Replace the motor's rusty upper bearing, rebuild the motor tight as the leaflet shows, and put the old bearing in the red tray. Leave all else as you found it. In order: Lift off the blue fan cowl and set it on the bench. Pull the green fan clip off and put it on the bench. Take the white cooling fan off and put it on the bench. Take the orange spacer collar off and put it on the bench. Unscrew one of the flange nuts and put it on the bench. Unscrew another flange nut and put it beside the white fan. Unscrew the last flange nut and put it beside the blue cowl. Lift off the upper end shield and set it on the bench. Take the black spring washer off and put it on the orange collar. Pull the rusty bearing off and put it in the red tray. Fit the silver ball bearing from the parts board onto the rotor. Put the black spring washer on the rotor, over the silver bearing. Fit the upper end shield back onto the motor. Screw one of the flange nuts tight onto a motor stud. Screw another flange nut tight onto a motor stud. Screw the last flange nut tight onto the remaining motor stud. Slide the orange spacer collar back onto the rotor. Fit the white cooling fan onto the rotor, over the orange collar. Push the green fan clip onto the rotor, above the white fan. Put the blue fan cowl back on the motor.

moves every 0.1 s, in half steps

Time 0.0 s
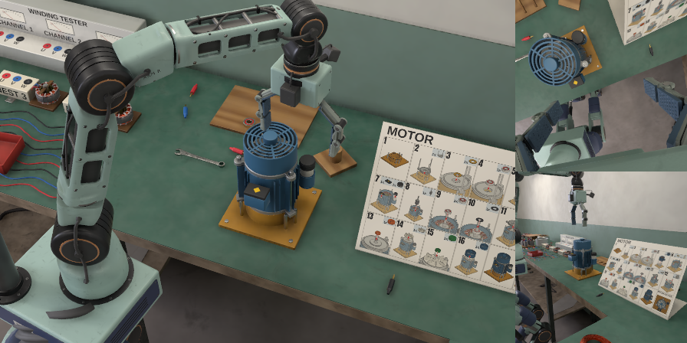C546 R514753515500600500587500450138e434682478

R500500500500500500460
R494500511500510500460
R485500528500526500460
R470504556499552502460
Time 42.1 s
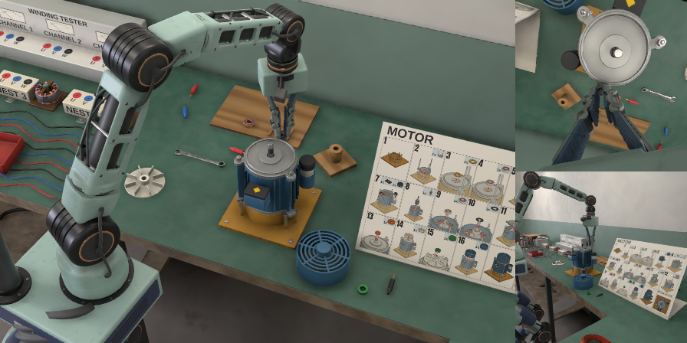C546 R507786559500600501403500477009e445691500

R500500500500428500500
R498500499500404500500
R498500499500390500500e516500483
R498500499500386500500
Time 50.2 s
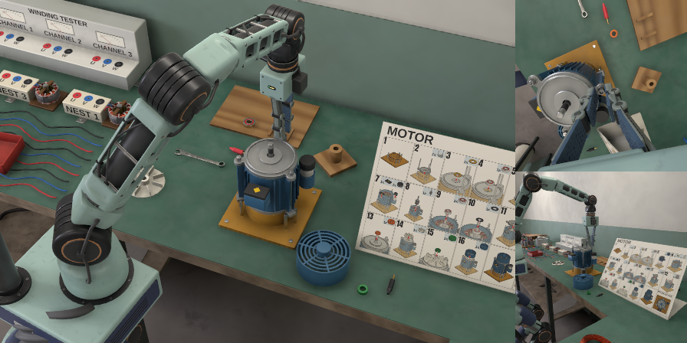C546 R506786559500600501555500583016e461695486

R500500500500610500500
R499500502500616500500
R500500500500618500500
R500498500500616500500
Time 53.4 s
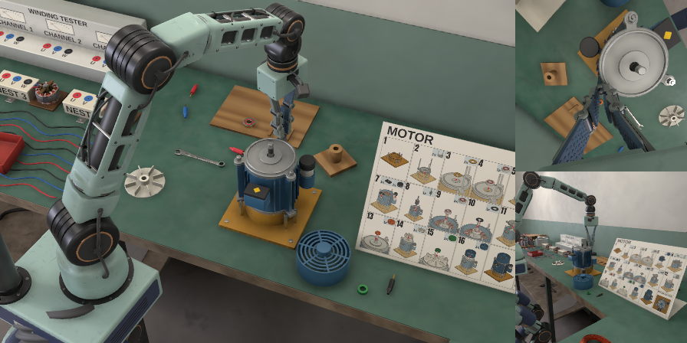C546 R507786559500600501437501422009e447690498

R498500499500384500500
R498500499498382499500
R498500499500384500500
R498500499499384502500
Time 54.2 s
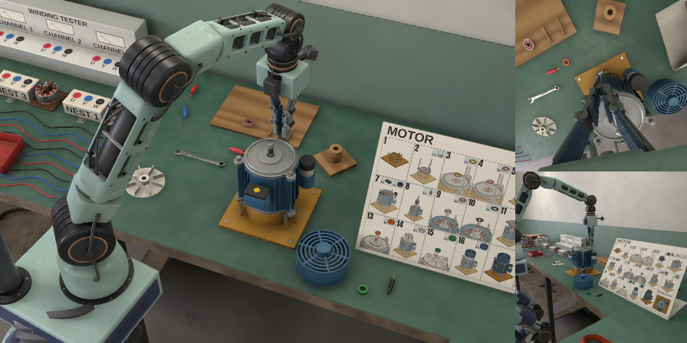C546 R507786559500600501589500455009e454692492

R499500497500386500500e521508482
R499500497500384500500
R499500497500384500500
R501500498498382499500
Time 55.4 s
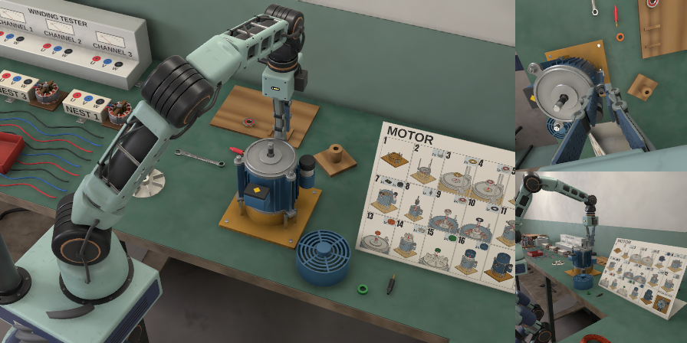C546 R507786559500600501533499594016e463696484

R500500500500568500500
R497500501500594500500
R500500500500612500500
R500500500500618500500
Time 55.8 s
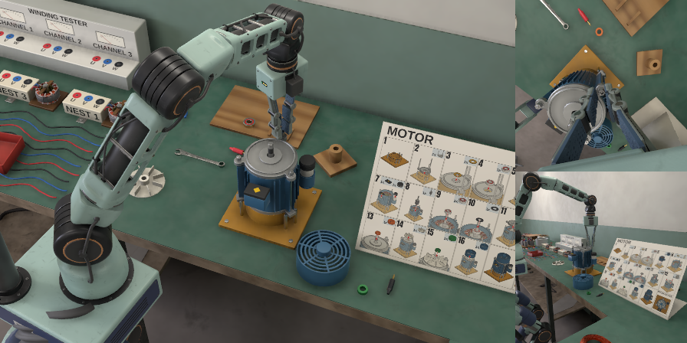C546 R506786559500600501584500554016e458694488

R500498500500616500500e485494515
R500498500500614500500
R500500500500616500500
R500500500500620500500
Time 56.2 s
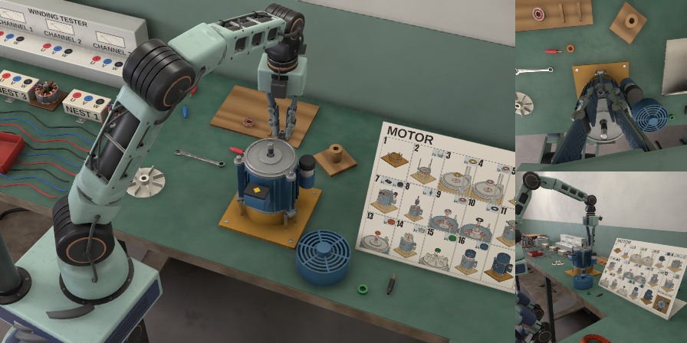C546 R506786558500600501595500469016e454692491

R500500500500618500500
R500500500500618500500
R499500502500616500500
R500500500500616500500
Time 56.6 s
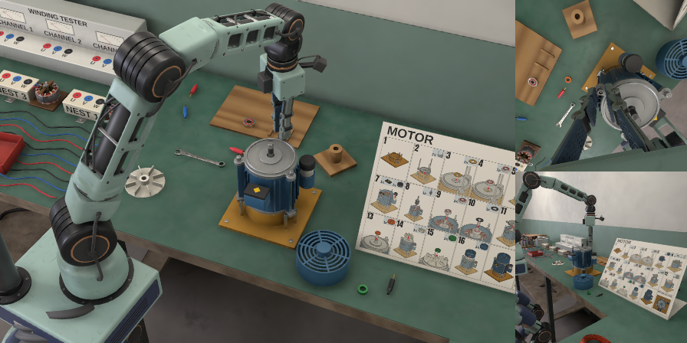C546 R506786559500600501535501406016e450691495

R501500498500616500500e491498509
R500500500500618500500
R500500500500616500500
R499500502500616500500
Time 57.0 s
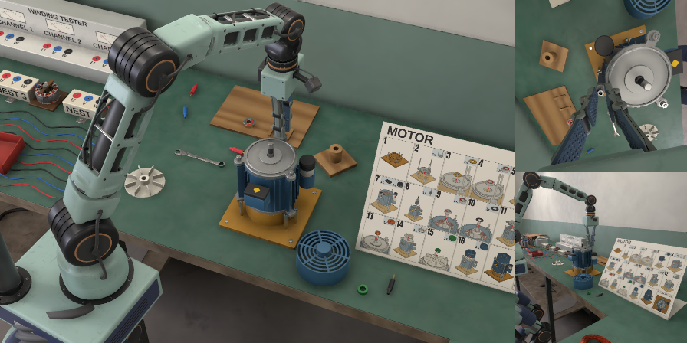C546 R507786559500600501449501414016e448691498

R500500500500614500500
R500498500500602500500
R500498500500584500484
R500500500500548500500
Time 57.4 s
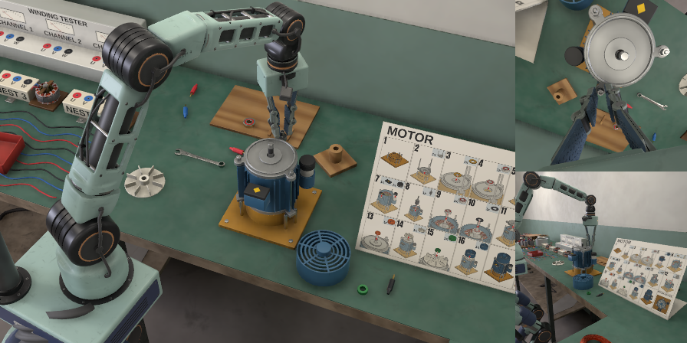C546 R506785559500600501404500472016e445690500

hold
hold
hold
hold
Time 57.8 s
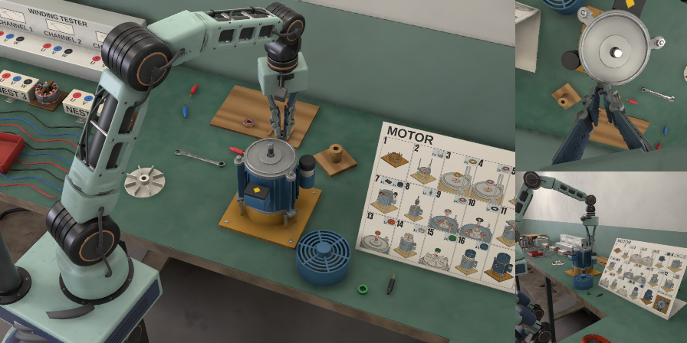C546 R507786559500600501402500480009e445690501

hold
hold
R500500500500466500500
R498500499500428500500e511500488
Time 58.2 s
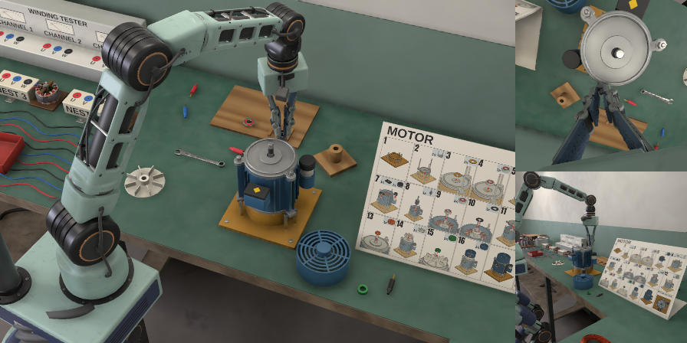C546 R507786559500600501405500470009e445690500

R498500499500404500500
R498500499500390500500
R498500499500382500500
R498500499500380500500
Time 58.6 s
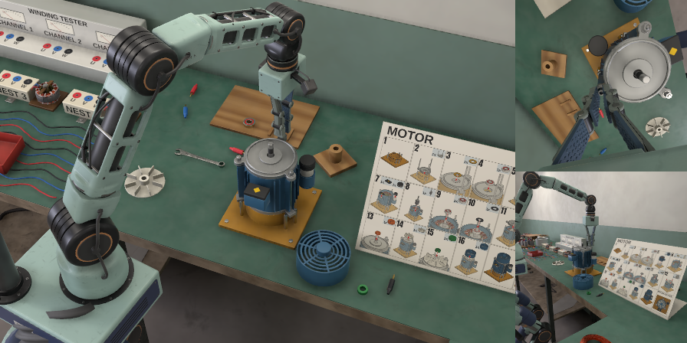C546 R507785559500600501455501411009e448691497

R498500499500382500500
R498500499500382500500e518504483
R498500499500382500500
R498500499499382502500
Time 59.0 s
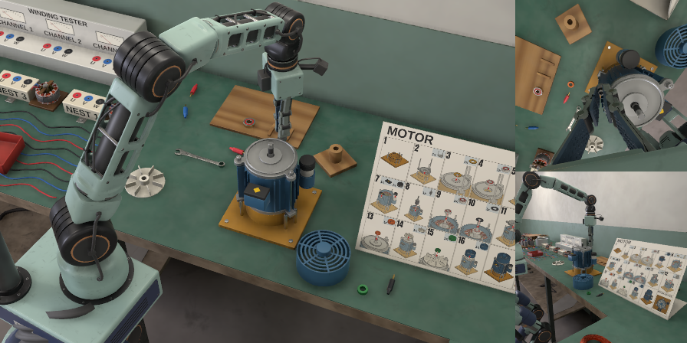C546 R507785559500600501542501409009e451691494

R498500499499384502500
R498500499500382500500
R499502497500384500500
R499502497500384500500e524508481
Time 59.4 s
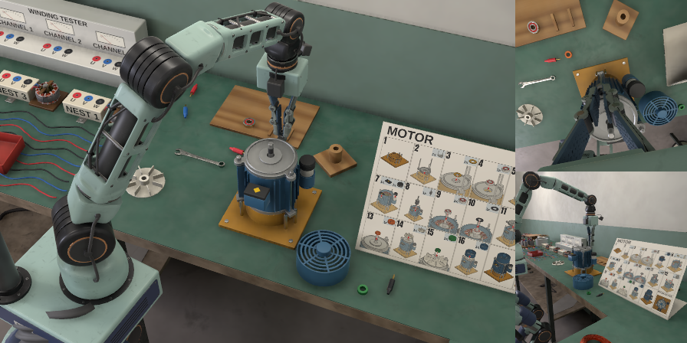C546 R507785559500600501597500475009e454692491

R499502497500384500500
R499502497499384502500
R499502497500384500500
R501502498500386500500
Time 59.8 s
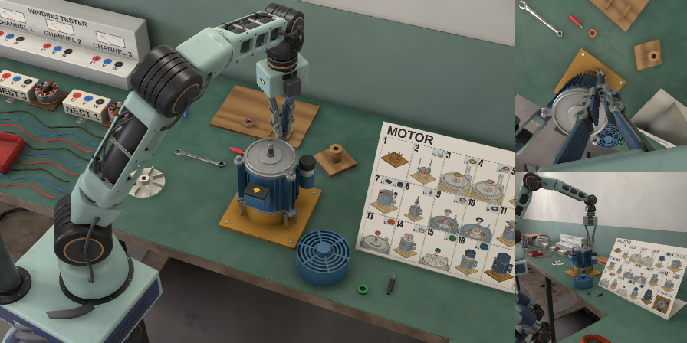C546 R506785559500600501581499559009e459694487

R501502498500396500500
R501502498500416500510e523512483
R501502498498452499507
R501502498500484500500
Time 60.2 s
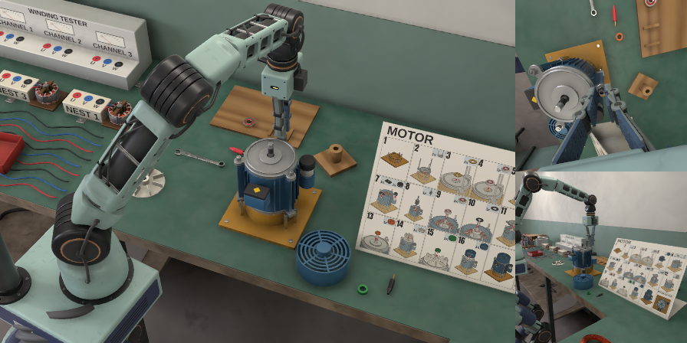C546 R507785558500600500532500595018e463696484

hold
R500500500500506500500
R500500500500534500500
R500498500500566500500
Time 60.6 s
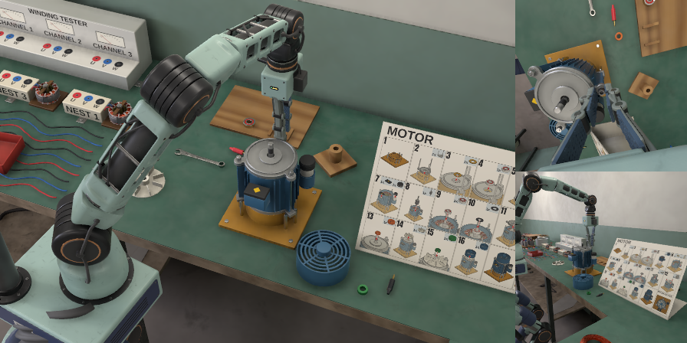C546 R507786558500600501541499591016e462696485

R500498500500590500500
R499500502500604500500
R499500502500610500500
R500500500500610500500
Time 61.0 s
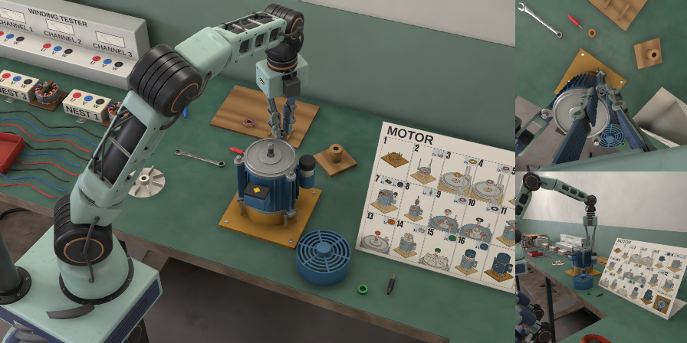C546 R506786559500600500592500538016e457693489

R500500500500612500500e486496513
R500500500500610500500
R500498500500612500500
R500498500500612500500
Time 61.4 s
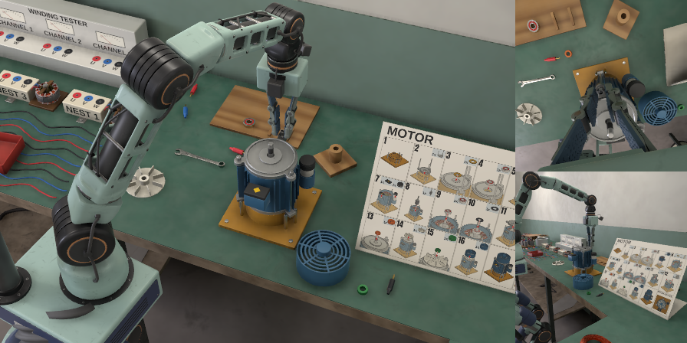C546 R506785559500600500590500455016e454692492

R500500500500610500500
R500500500500614500500
R500500500500612500500
R500500500500608500500
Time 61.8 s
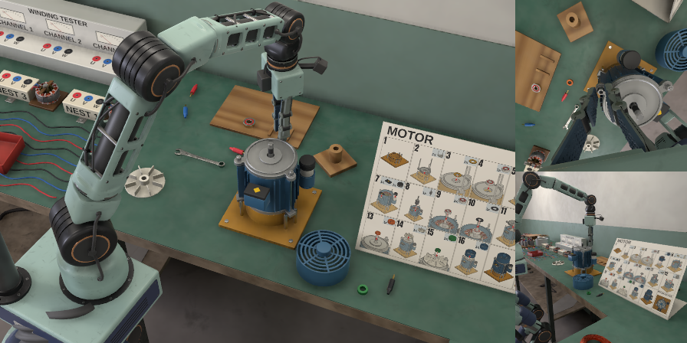C546 R506785559500600501526501403016e450691495

R500500500500596500500e494498506
R500500500500580500484
R501502498500546500500
R500500500500516500500
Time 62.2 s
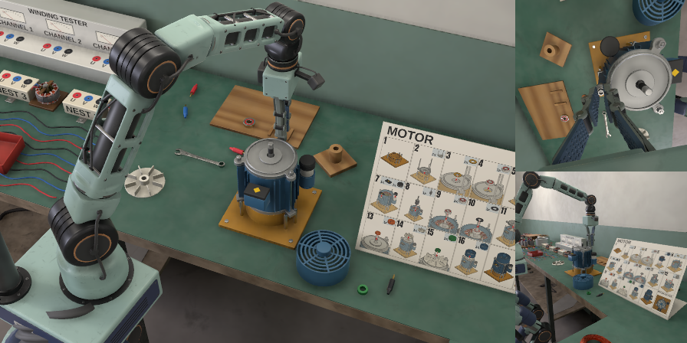C546 R507785559500600501469501405010e449691497

hold
hold
hold
R500500500500494500500
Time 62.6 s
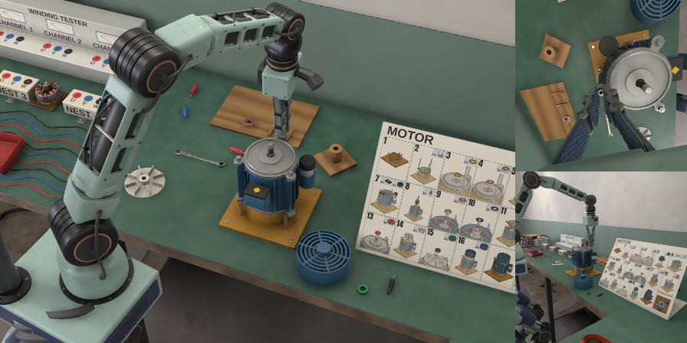C546 R507785559500600501468501405009e449691497

R500500500500470500500
R500500500500440500500
R501500498500418500500
R501500498500406500500
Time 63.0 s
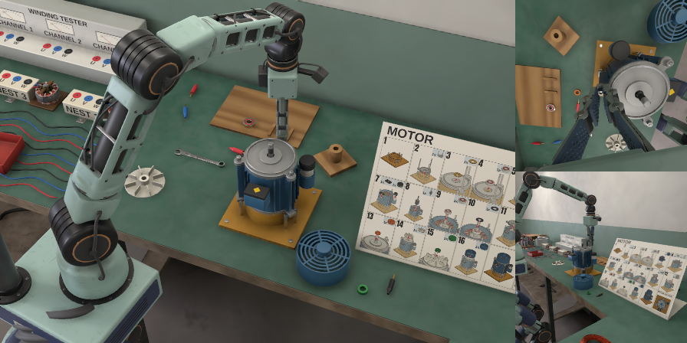C546 R507785559500600501508501400009e450691496

R501500498500400500500
R500500500500398500500
R500500500500398500500
R500500500500398500500e517506484
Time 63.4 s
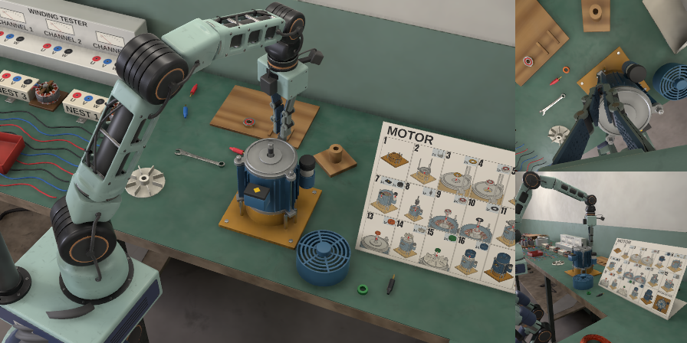C546 R507785559500600501576501434009e452692493

R500500500500400500500
R500500500500400500500
R500500500500398500500
R500500500500398500500
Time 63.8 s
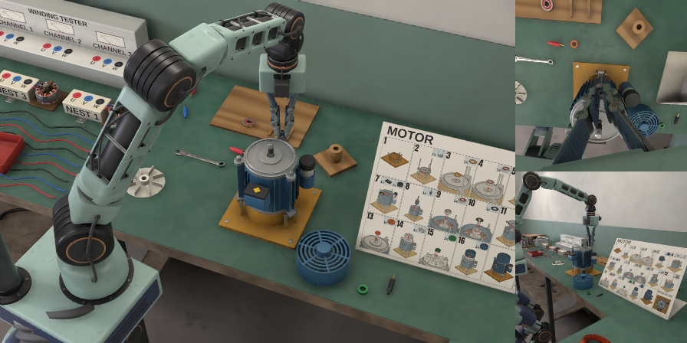C546 R507785559500600500600500505009e456693490

R500500500500396500500e521508482
R500500500500400500500
R500500500500412500500
R500500500500428500500
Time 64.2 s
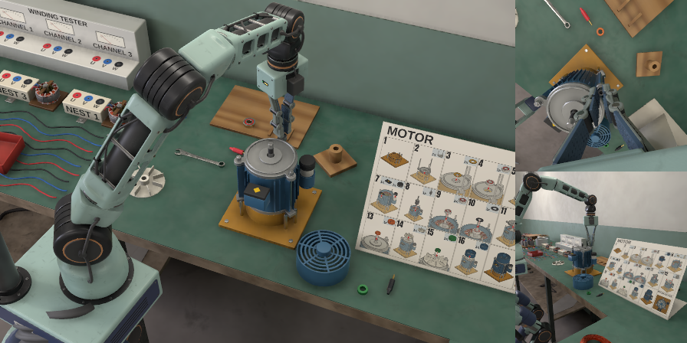C546 R507785559500600500570500571009e460695487

R498498499500458500500
R498494499500486500500
hold
R500498500
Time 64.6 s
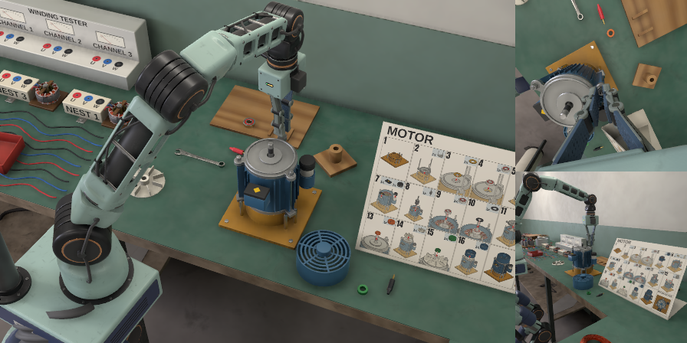C546 R506784559500600500555499583009e460695486

hold
hold
R496486503500504500500
R492474507500514500500
R473474524500548500500
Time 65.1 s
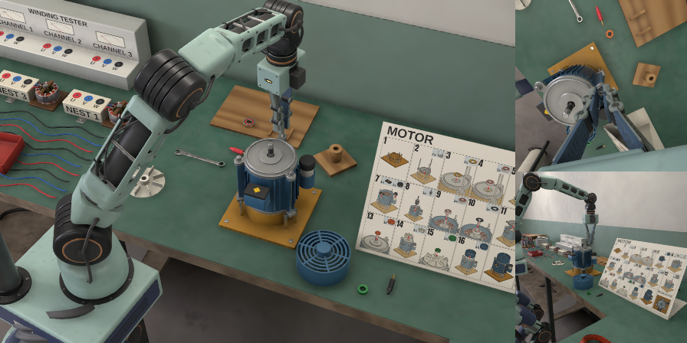C546 R506782559500600500559500580009e459694486

R456486540500582500500
R444494549500598500500
R441500550500602500500
R443508551500604500500e479498534
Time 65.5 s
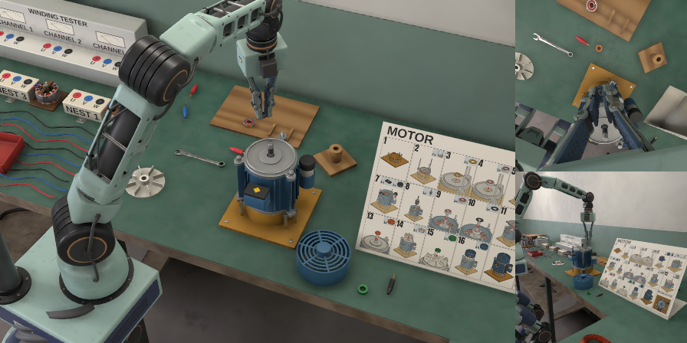C546 R494780569500600500597500524009e452692494

R443516551500606500500e482502534
R443524551502604501500e481502535
R442534553502604501500e481504540
R443552551500606500500e485508544
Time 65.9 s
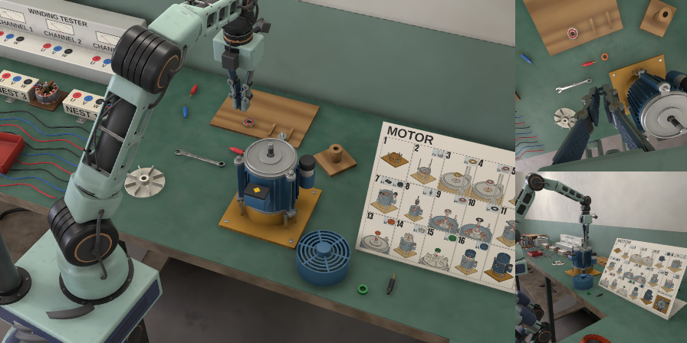C546 R482785580500600500585500448009e448692502

R444572549500602500500
R451590544501590498500
R461602536503574499500
R471612525503554499500
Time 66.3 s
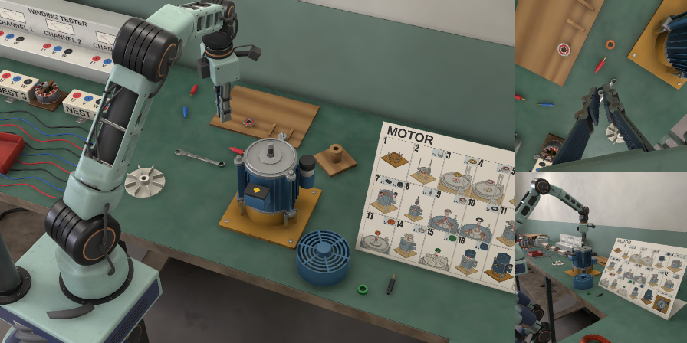C546 R471804590500600500534500406009e447697514

R480614516502538501500
R487606511502522501500
R495588504501510498500
R499562502501504498500
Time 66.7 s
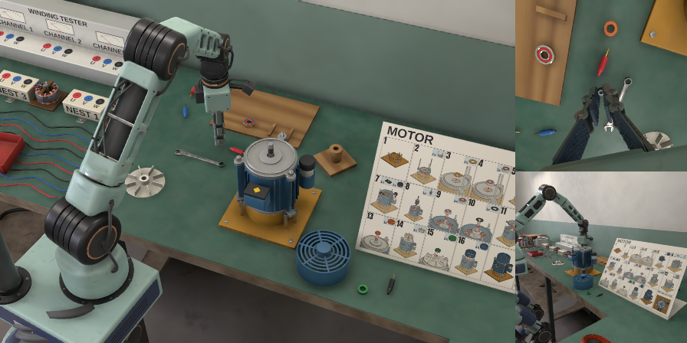C546 R468827592500600500515500401009e449705524

R500536500501502498511
R501514498
Re509504496
hold
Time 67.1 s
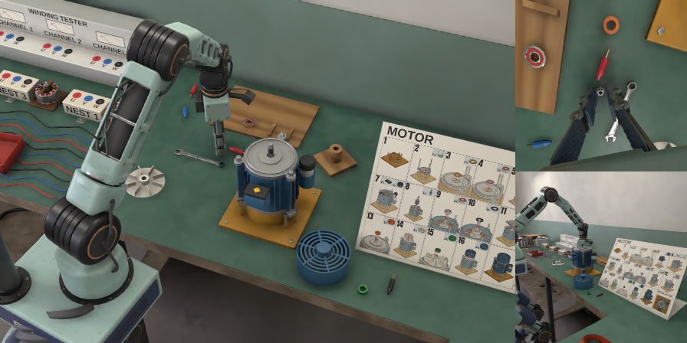C546 R467832592501600500514500401020e450707526

hold
hold
hold
hold
R500480500
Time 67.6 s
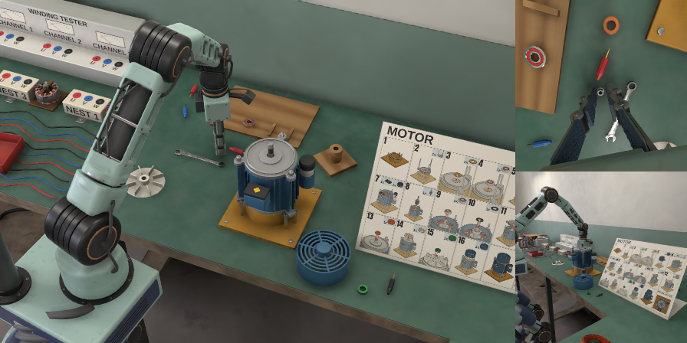C546 R467832592501600500514500401020e451707525

R500454500
R502422496501502503500
R502396492501504503500
R505384482500510500500
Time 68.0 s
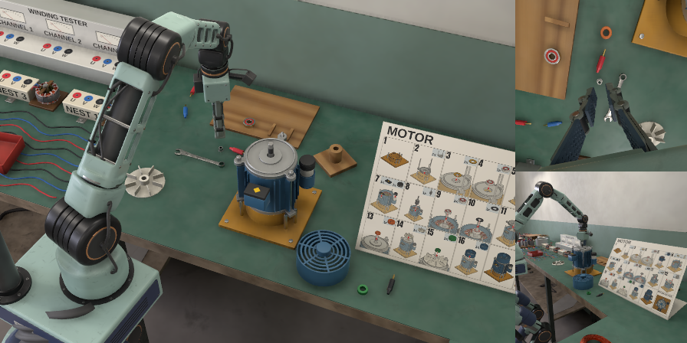C546 R468812591500600501512501401020e447700518

R506384472498516499497
R513390455498526499500
R517398439499536502500
R522414421499544502500
